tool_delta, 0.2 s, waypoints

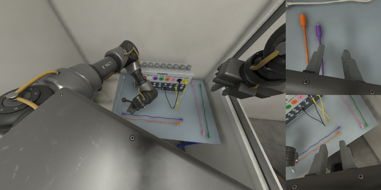R 255 258 179, 16 94 30, 88 0 -47, 25. L -101 688 302, -41 89 17, 41 1 91, 36. Base. Head 28 58. Camera 1610, 0 85 53, 100 0 0

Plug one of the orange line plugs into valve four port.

R500501500501500498500 L527430548516518469500 B500500500 E500499
